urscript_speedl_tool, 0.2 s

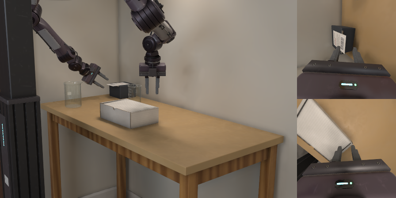R 17 309 1603, 0 99 14, 100 0 3, 30. L -247 357 2095, 66 57 48, -46 82 -34, 40. Base. Camera 450, 0 21 98, 100 0 0

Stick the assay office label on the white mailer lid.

speedl(in_tool([0.000, 0.000, 0.000, 0.00, 0.00, 0.00]), a=5) # right
rq_move(185) # right
speedl(in_tool([-0.005, -0.016, 0.071, 0.00, 0.00, 0.00]), a=5) # left
rq_move(162) # left
set_base([0.000, 0.000, 0.00])
